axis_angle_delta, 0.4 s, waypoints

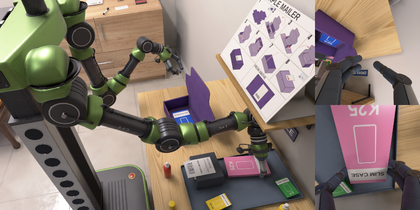R 737 -280 36, 15 -1 -99, 12 99 1, 86, tips 0 -52 145, 12 51 146, -12 51 146. L 538 290 172, 55 -46 -70, 64 77 0, 26, tips 0 22 145, 12 -21 147, -12 -21 146. Base. Camera 290 -781 945, 7 73 -68, 98 -17 -8

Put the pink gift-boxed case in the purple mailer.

right position: -1.3 2.3 4.3; rotation: -0.60 -0.38 0.70 27.7; gripper: 7.1; thumb: 0.0 1.2 0.0; index: 0.0 -1.1 0.0; middle: 0.0 -1.0 0.0
left position: 0.0 0.0 0.0; thumb: 0.0 -0.1 0.0; index: 0.0 0.0 0.0; middle: 0.0 0.1 0.0
base: 0.0 0.0 0.0
